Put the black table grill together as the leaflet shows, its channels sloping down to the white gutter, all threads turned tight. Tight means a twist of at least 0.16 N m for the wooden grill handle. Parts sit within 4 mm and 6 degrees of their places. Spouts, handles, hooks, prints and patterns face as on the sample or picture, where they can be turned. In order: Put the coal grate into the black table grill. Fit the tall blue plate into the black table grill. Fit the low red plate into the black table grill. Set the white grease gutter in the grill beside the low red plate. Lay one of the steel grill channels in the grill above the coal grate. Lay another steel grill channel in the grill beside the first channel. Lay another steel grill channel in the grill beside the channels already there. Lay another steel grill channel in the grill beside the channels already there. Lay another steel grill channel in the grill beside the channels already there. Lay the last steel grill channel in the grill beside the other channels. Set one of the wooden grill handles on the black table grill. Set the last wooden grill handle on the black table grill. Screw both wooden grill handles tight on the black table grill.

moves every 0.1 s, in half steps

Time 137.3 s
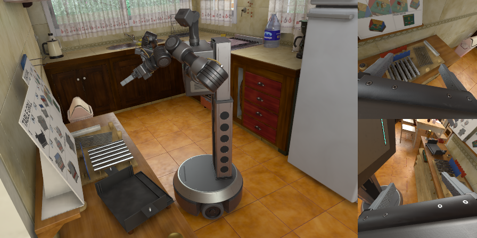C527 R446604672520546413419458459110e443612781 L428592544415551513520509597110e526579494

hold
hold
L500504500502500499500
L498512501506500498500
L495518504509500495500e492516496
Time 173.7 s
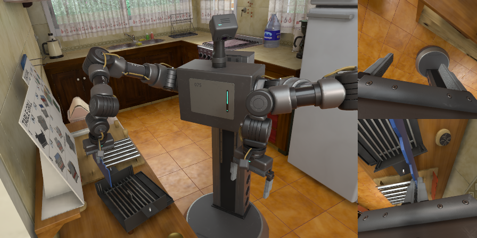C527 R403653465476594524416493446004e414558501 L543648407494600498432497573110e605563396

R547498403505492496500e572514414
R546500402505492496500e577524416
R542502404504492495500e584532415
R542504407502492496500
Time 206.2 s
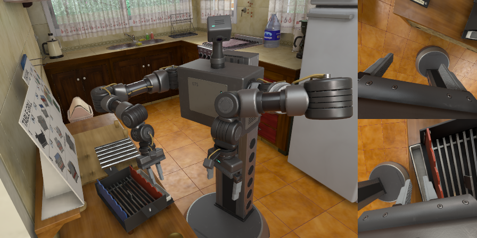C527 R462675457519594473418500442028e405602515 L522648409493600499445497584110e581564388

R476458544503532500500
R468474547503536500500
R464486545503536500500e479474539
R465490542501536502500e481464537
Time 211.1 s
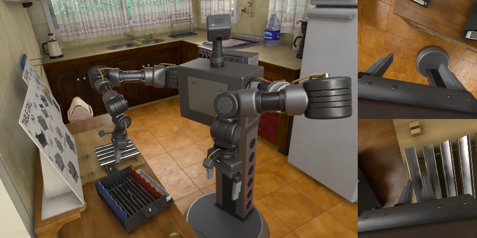C527 R406682507473595486456501590023e391590560 L521648409493600499445497584110e581563388

R516432468498498504500e516426455
R525428448501496504500e520422437
R533432432500496503500e532420420
R537442421498494504500e542422410
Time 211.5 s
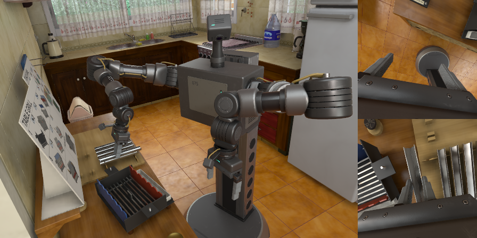C527 R411667495471594484453500588023e395575547 L522648409493600499445497584110e581563388

R539448417498494504500
R541460413498494504500
R542472410498494501500
R541482403498492501500
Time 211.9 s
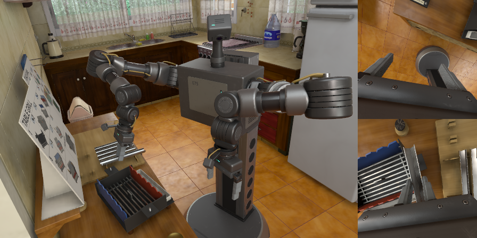C527 R420660476470594482449500586023e404565529 L522648409493600499445497584110e581563388

R541490403498492501500e548492418
R541494403498492501500
R543496401498494501500
R542498404498494501500
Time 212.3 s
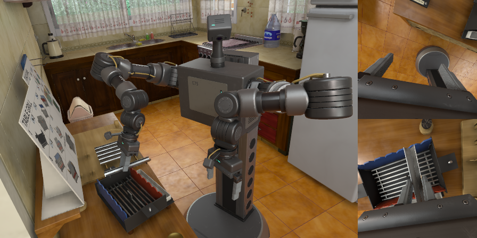C527 R429659455470593480445500584023e415565512 L522648409493600499445497584110e581563388

R540500404498492501500
R540500404498492501500
R541504403500492500500e561514435
R541508405499494498500e565516437
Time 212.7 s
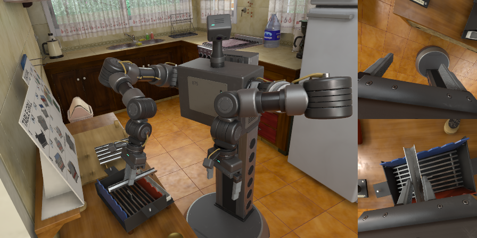C527 R438660435471593479441500580023e427568497 L521648409493600499445497584110e581563388

R540512411499494498500
R532514430498494501500
R521512451498496501500
R509506475
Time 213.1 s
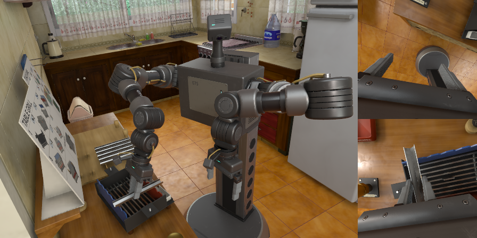C527 R444662421471593478438500578023e439573487 L522648409493600499445497584110e581563388

hold
R501500502
hold
R501502502
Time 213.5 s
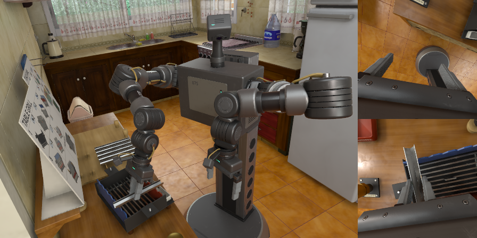C527 R444663421471593477438500578023e439573487 L522648409493600499445497584110e581563388

R500510500502498499500
R500520500
R501524502
R501520502
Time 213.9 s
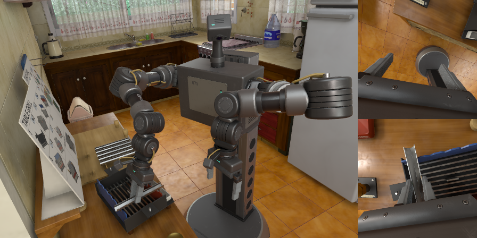C527 R444667421472593478437500578023e439576486 L521648409493600499445497584110e581563388

R500518500
R500516500
hold
hold
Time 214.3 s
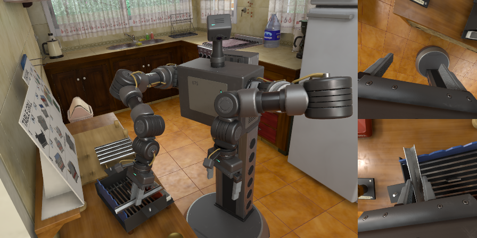C527 R444669421472593477438500578023e439578485 L522648409493600499445497584110e581563388

hold
R500502500500500500510
R500502500500500500505
hold
hold
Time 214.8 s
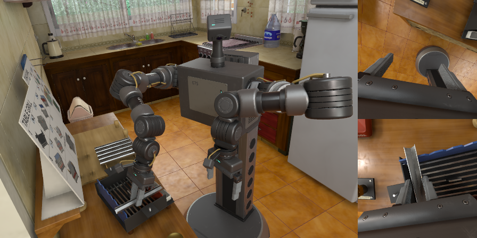C527 R444670421472593477438500578028e439578485 L522648409493600499445497584110e581563388

R500498500
R500488500
R500476503
R499468506
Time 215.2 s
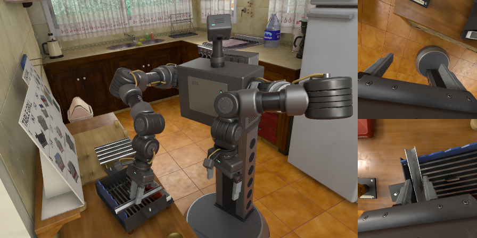C527 R444667421472593477438500578028e439577486 L522648409493600499445497584110e581563388

R496466511
R489464529500502497500
R479464549500504497500
R468476573500506497500
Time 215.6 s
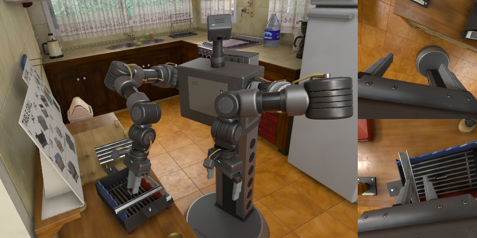C527 R441659429472594478439501579028e434571491 L522648409493600499445497584110e581563388

R458492593502506499500e435474563
R454506601502508499500
R455512603503508498500
R456514600503506498500
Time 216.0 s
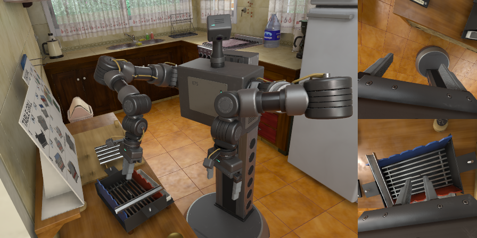C527 R432660450473594480443501582028e420567504 L522648409493600499445497584110e581563388

R456516600503506498500
R457518601502506499500e443500577
R455520603502506499500e447504579
R457520601502508499500e451508581
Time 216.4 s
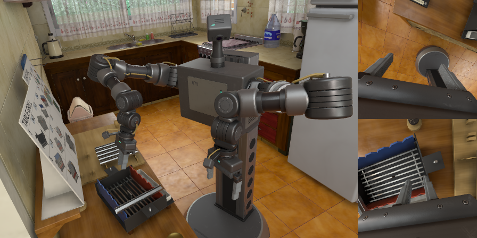C527 R422664471473594482447501585028e408568521 L522648409493600499445497584110e581563388

R456524600503508498500e453514584
R457526599503506498500
R457530599503506498500
R459534597502506499500
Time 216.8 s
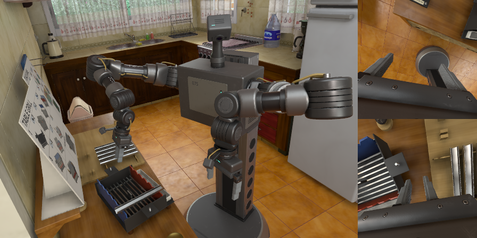C527 R413670492474595484451501587028e398572539 L522648409493600499445497584110e581563388

R458536596502508499500
R460536596502508499500e474532604
R462536592502506499500e483530602
R469528574502504499500
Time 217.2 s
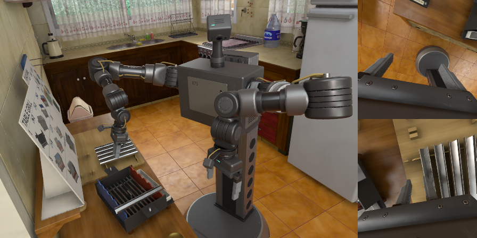C527 R404678511474596486455500589028e392580561 L521648409493600499445497584110e581563388

R477522553502504499500
R488512527
hold
hold
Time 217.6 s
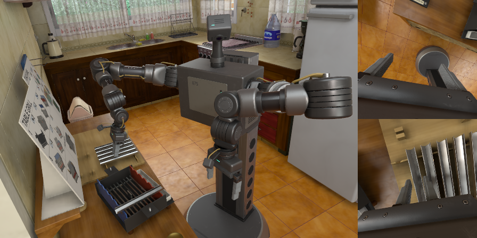C527 R402680517474596487457500590028e392583570 L522648409493600499445497584110e581563388

hold
R499516498
R495532496498498501500
R495536496e496538501
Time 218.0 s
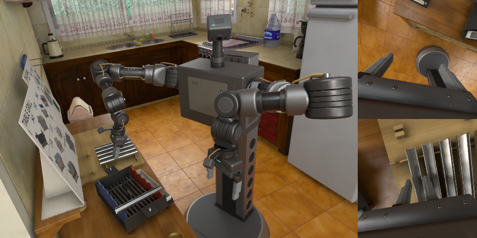C527 R402684516474596487456500590028e391586569 L522648409493600499445497584110e581563388

R496528498e496538501
R498516501e498522504
Re500506503
hold
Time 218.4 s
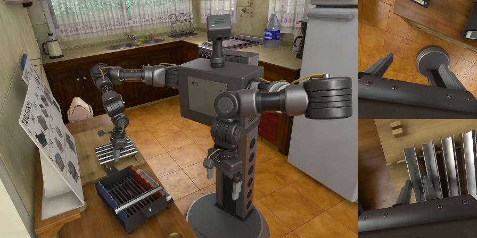C527 R401687516474596487456500590028e391591570 L522648409493600499445497584110e581563388

R500498500500500500472
R500500500
hold
hold
hold
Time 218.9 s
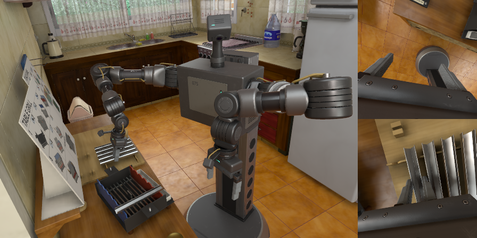C527 R401687516474596487456500590023e391590570 L522648409493600499445497584110e581563388

hold
hold
hold
R500480500
R502460496500500503500
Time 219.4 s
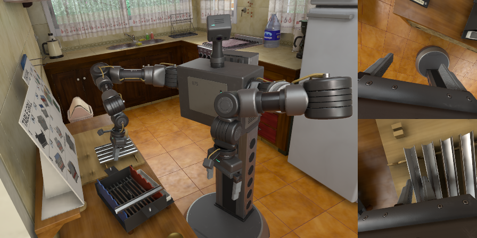C527 R401684516473595486456500590023e391589570 L521648409493600499445497584110e581563388

R508442481498498504500
R518436464
R527436444500496503500
R534442426498494504500
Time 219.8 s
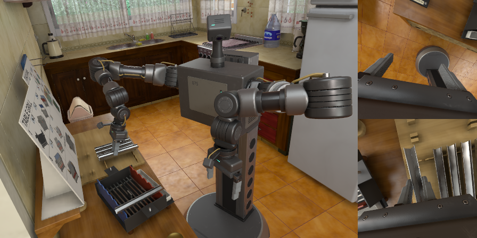C527 R405672507471595485454500589023e392580563 L521648409493600499445497584110e581563388

R541450415498494504500e523446399
R541458413500494503500e535434395
R542462410500494503500e540438398
R542466410498494501500e542462407
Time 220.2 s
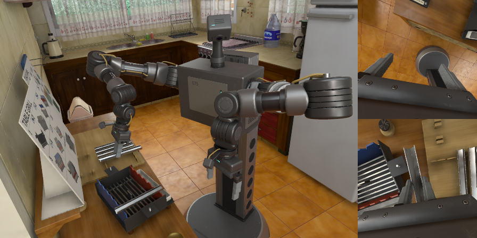C527 R414663488470594483450500587023e399568541 L522648409493600499445497584110e581563388

R540474408498492501500e540476414
R538482408498492501500
R538488405498494501500
R538492402498494501500
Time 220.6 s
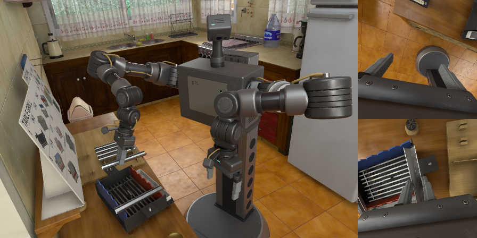C527 R422659468470593481446500584023e407565523 L521648409493600499445497584110e581563388

R537496401498492501500
R536498402498492501500
R537500404498494501500e555508427
R537502404498494501500e558508430
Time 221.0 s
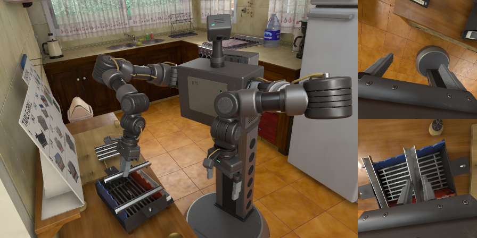C527 R430659447470593479442499581023e418567507 L521648409493600499445497584110e581563388

R538508405498492501500e559518432
R536512409500492500500e555522440
R528514428
R519512450499496498500
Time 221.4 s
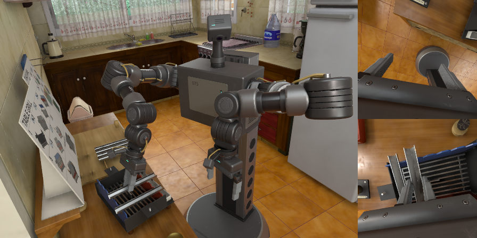C527 R437662430471593479438499579023e430571494 L522648409493600499445497584110e581563388

R509508475
hold
hold
hold
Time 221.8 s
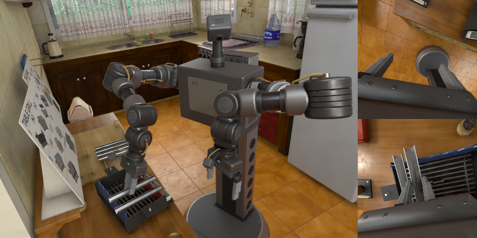C527 R438663428472593477437500578023e432572492 L521648409493600499445497584110e581563388

R502510499
R502520499498502501500
R502524499
R501520502
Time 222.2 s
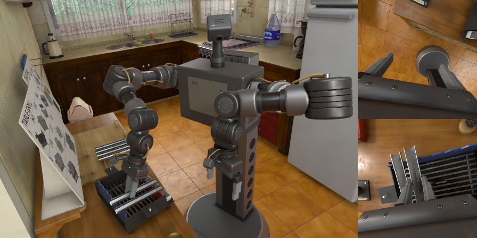C527 R438667428471593477438500579023e432575491 L522648409493600499445497584110e581563388

R501516502
R501514502
R500508500
hold
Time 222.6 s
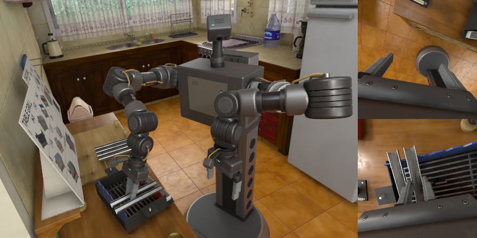C527 R438669428472593477438500578023e431577491 L522648409493600499445497584110e581563388

R500502497
hold
R500500500500500500500
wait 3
R502500499500500500510
R502500499500500500505
hold
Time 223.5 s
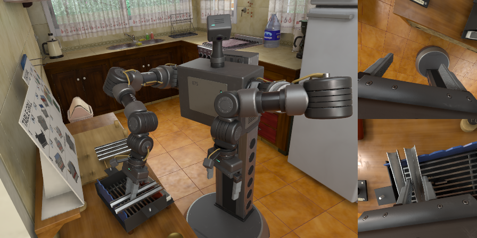C527 R438669428472593478438500578028e431577491 L522648409493600499445497584110e581563388

hold
hold
R500492500
R500482500
R498474501
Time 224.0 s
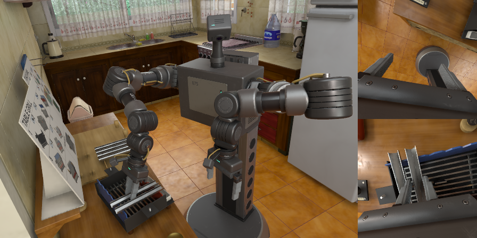C527 R438668428472593478438500578028e431576491 L521648409493600499445497584110e581563388

R498472507
R493470520500500497500
R487470535502502496500
R480480546
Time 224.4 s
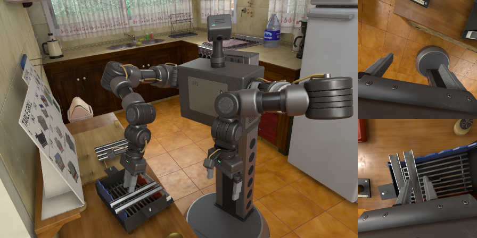C527 R437661432473594478438500578028e428571495 L522648409493600499445497584110e581563388

R477488555502504499500
R472498569502504499500
R466506584502506499500
R461512593502506499500e446494564
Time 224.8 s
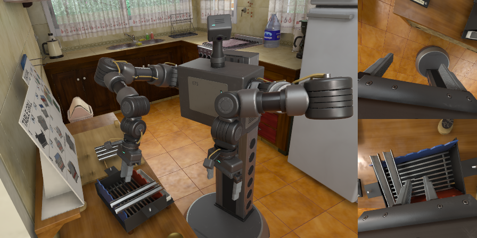C527 R431661446473594479440500580028e419569505 L522648409493600499445497584110e581563388

R460514599500506497500e445498570
R462514598500506497500e448500573
R460516599503508498500
R460518596503508498500
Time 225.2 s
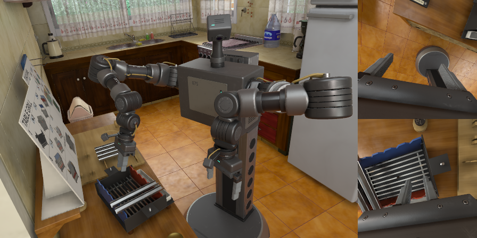C527 R423664467474595481444501583028e407569521 L522648409493600499445497584110e581563388

R460520596502506499500
R460522599502506499500
R462522598502506499500
R460524596502508499500e468516590
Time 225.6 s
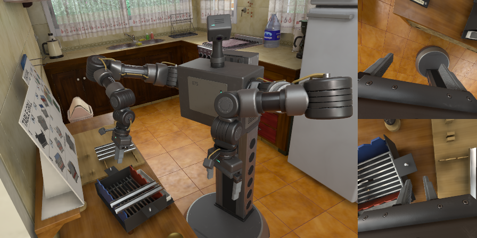C527 R414668487474595483448501586028e398573539 L522648409493600499445497584110e581563388

R461526593502506499500
R460528596502506499500
R460528596502506499500
R461528593502506499500
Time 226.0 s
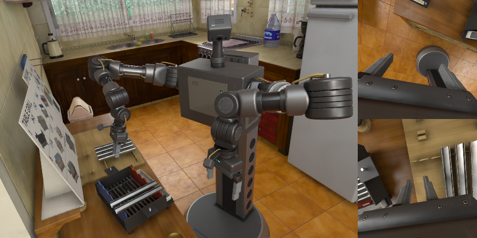C527 R405674507474595485452501588028e393578561 L522648409493600499445497584110e581563388

R462528592502506499500e498528605
R469526574502506499500e503522586
R477518553e504524565
R488510530
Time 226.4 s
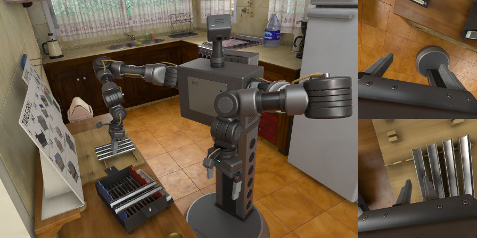C527 R399679523474596487456501590028e392584580 L522648409493600499445497584110e581563388

R494504512501502502500
hold
hold
hold
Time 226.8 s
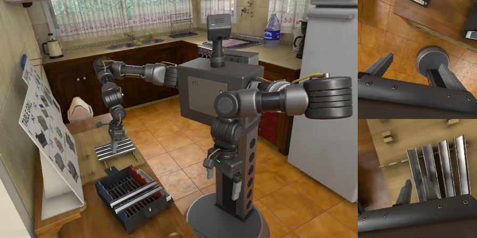C527 R398680525473596487456500590028e393585582 L522648409493600499445497584110e581563388

hold
R498508501499500498500
R497518502
R496524501500498500500e498528504
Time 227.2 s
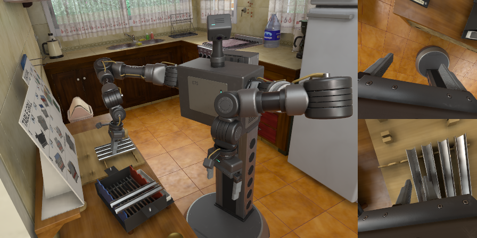C527 R398681525474596487456500590028e392586582 L522648409493600499445497584110e581563388

R497526500e498532507
R498524497
R499520498
R500512500
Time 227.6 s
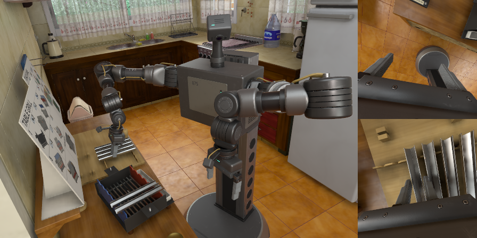C527 R397686525474596487456500590028e392592582 L521648409493600499445497584110e581563388

hold
hold
R500500500500500500472
hold
hold
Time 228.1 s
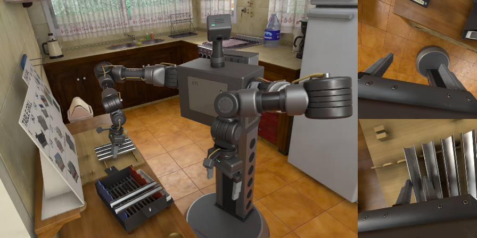C527 R397687525474596487456500590024e392592582 L522648409493600499445497584110e581563388

hold
hold
hold
R500480500
R500460497498500501500
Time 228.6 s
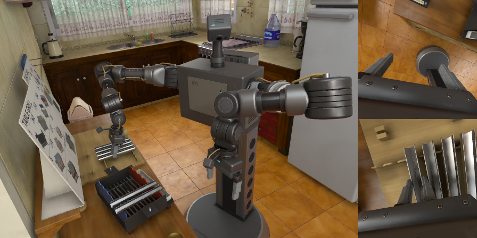C527 R397686525474596487456500590023e392591583 L521648409493600499445497584110e581563388

R505442481
R514436462498498504500
R524438436499496506500
R529448420498494504500e503446402
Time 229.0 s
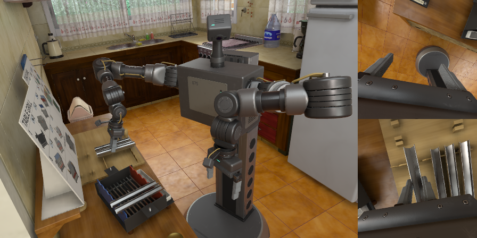C527 R400674517472595485454501589023e392583575 L521648409493600499445497584110e581563388

R533456409500494503500
R535460408500494503500
R536464406497494502500
R536468406497494502500e530450398
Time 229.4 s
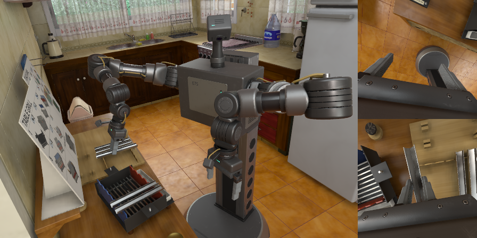C527 R407665498470594483451500587023e395574553 L522648409493600499445497584110e581563388

R536472406498492501500e539450399
R535474405498492501500e539462409
R537480404498494501500e537482414
R537486404498494501500e540490414
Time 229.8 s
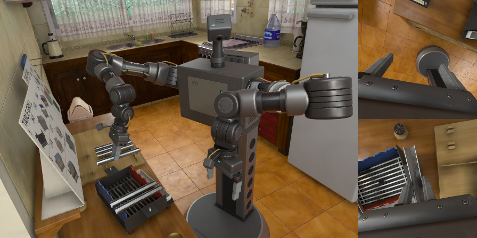C527 R415660477470593481446500584023e403566532 L522648409493600499445497584110e581563388

R537492404498492501500
R540496401498492501500
R541500403498494501500
R541502403498494501500
